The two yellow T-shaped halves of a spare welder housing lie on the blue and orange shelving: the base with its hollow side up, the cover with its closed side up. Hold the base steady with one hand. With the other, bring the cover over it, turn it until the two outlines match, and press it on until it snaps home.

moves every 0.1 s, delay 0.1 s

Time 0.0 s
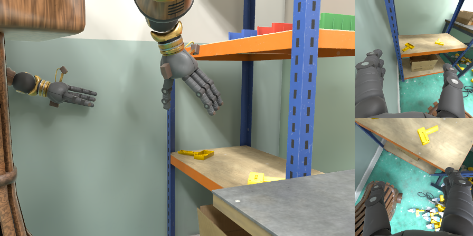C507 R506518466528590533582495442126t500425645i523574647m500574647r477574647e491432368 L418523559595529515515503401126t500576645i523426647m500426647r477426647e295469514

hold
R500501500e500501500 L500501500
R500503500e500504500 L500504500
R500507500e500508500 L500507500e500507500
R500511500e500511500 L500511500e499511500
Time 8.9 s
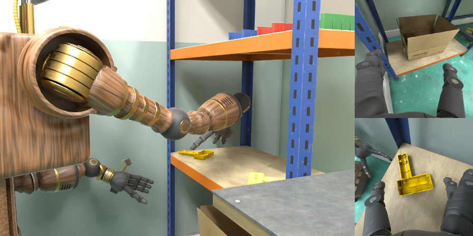C507 R526569585450575543565500576126t500424645i523601630m500574647r477601630e496535500 L467615569590544500498504400126t500576645i523426647m500426647r477426647e350584513

L500499500
hold
hold
hold
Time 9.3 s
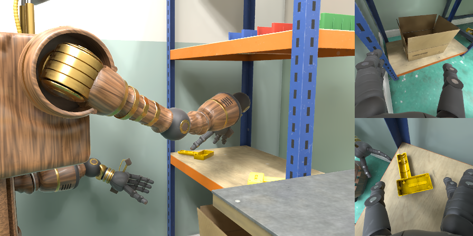C507 R527569585450575543565500576126t500424645i523601630m500574647r477601630e496535500 L467615569590544500498503400126t500576645i523426647m500426647r477426647e350585514

hold
R500500499 L500499499
R499500500 L499499500
hold
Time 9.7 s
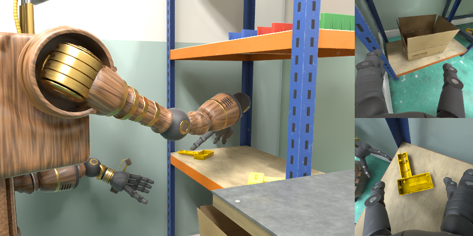C507 R527569584450576543565500576126t500424645i523601630m500574647r477601630e495536500 L468615568590544500498503400126t500576645i523426647m500426647r477426647e350584513

hold
R500503500t500506500m500494500
R500508500t500510501m500493501
R500514501t500507503i500499500m500488504r500499500
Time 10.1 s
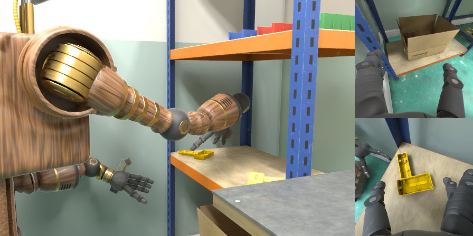C507 R526570585450576543565500576126t500427645i523601630m500571647r477601630e495536500 L467614569590544500498504400126t500576645i523426647m500426647r477426647e350584513

R501516500t500501499i500501499m500499499r500501499
R501515500t500501499m500498499
R500513500t500501498m500501497
R500508500t500502499m500498499
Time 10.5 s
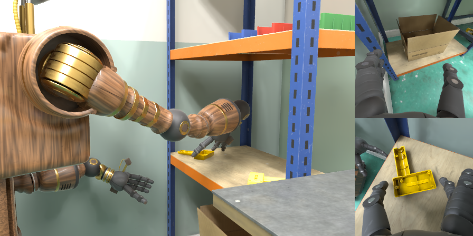C507 R527577585450575543565500576115t500432646i523600632m500565647r477600632e495536500 L467615569590544500498504400126t500576645i523426647m500426647r477426647e350584513

R500504500t500503499
R499501499t500509502i500501499m500485503r500501499
Rt500502500i500502498m500499500r500502498 L500499500
R501500500t500506501i500501499m500489501r500501499 L502500500
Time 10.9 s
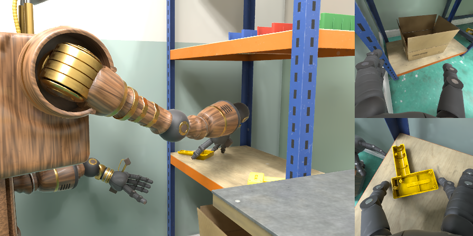C507 R526578585450575543565500576109t500435645i523600631m500562647r477600631e495537499 L467614569590544500498504400126t500576645i523426647m500426647r477426647e349584513

R501499500t500498499i500503497m500506498r500503497
hold
Ri500504496r500504496
hold
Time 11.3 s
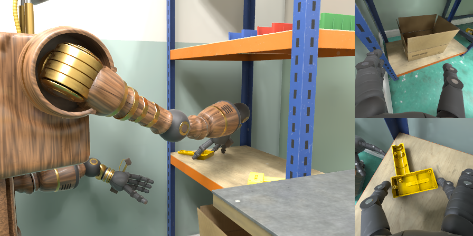C507 R527579585450576543565500576106t500436645i523600632m500561647r477600632e495537499 L467615569590544500498504400126t500576645i523426647m500426647r477426647e350585513

R499499501r500503497
hold
R499499501
Rr500503498
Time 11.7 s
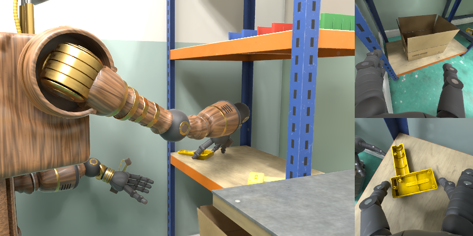C507 R527579585450576543565500576109t500436645i523600632m500562646r477599632e495537500 L467615569590544500498503400126t500576645i523426647m500426647r477426647e350584513

hold
Rt500509500i500503497m500491500r500503497 L500499500
R500500500t500504501i500502498m500494501
R499500501t500513502i500500499m500481502r500497502 L500500501
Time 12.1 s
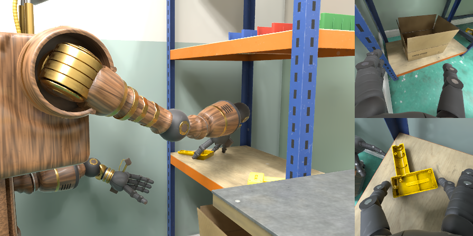C507 R527578585450576543565500576102t500439645i523600632m500559646r477602630e495536499 L467615568590544500498504400126t500576645i523426647m500426647r477426647e350584513

Rt500504500i500503497m500495500r500501499
Rt500504499m500502499r500501499
Rt500507501i500504497m500486500r500500501
Rt500518501i500500499m500467498r500495504
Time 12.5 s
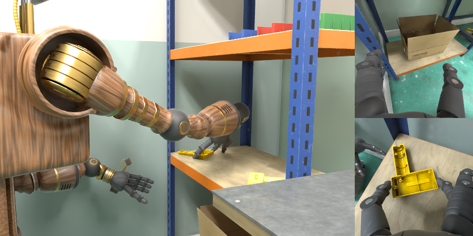C507 R526578585450576543565500576095t500443645i523598633m500555647r477602630e495536500 L467615569590544500498504400126t500576645i523426647m500426647r477426647e350584513

Rt500525500i500496503m500454493r500494505
Ri500494505m500459494r500494505
Rt500528498i500494505m500461493r500494505
Rt500525499i500493505m500466495r500493505
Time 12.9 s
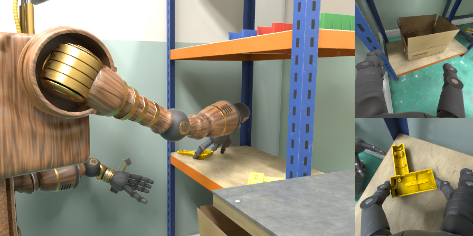C507 R526578586450576543565500576090t500442646i523596635m500550647r477596634e495536500 L467615569590544500498504400126t500576645i523426647m500426647r477426647e350584513

Rt500521500i500494504m500470497r500493505
Rt500518500i500495503m500474497r500493504 L499499499
R499500498t500515500i500495503m500478498r500493504
Rt500513501i500495503m500480499r500493504 L501500500
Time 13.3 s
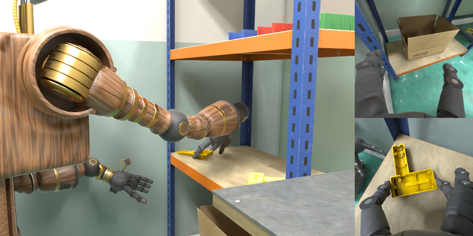C507 R526578585450576543565499576091t500443645i523589640m500551647r477591638e495537500 L467614569590544500498504400126t500576645i523426647m500426647r477426647e349584513

R502501499t500512501i500495503m500483500r500493504 L501500500
Rt500510501i500496502m500485500r500493504
Rt500509501m500487500r500493504
Ri500498501m500488500r500493504 L500500500
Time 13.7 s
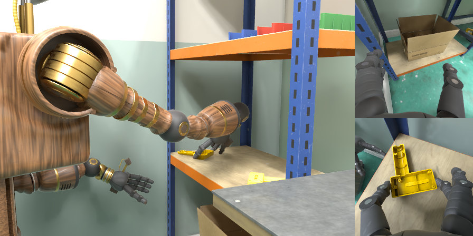C507 R526578585451576543565499576091t500442645i523584643m500551647r477589639e495537499 L467614569590544500498504400126t500576645i523426647m500426647r477426647e350584513

R500501498i500498501m500487500r500493504
R501501497499500501500t500511501i500498501m500486500
R504501491499499501500t500512501m500483500r500493504
R508501481499498501500t500518500m500475498r500493504
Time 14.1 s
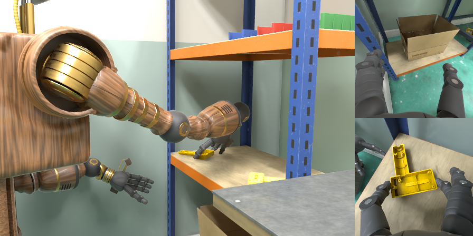C507 R527578585451576543564498576092t500442645i523581644m500552647r477587641e495537499 L467615569590544499498503400126t500576645i523426647m500426647r477426647e350584513

R513502473499497501500t500526500m500463495
R518503468499496501500t500531499i500499500m500456492 L500500501
R519502466499495501500t500531498m500456491
R518502469498495502500t500531498i500499500m500455491
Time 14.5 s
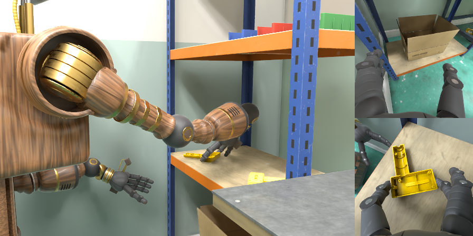C507 R532578575449576541561498579090t500443645i523580644m500551647r477585642e498540494 L467615569590544500498504400126t500576645i523426647m500426647r477426647e350584513

R514502475498496502500i500498501r500495503
R510502482
R506503489
R504503493498500501500t500530498m500456492r500496502
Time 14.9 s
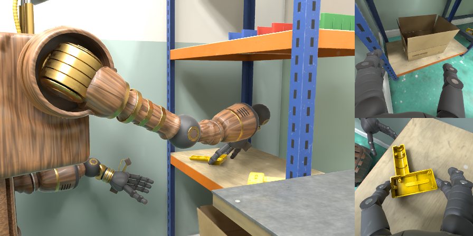C507 R539578564446575538556498583090t500443645i523578645m500551647r477585642e503539489 L467615569590544500498504400126t500576645i523426647m500426647r477426647e350584513

hold
R501502497t500529498m500457492
hold
Rt500528499m500458493
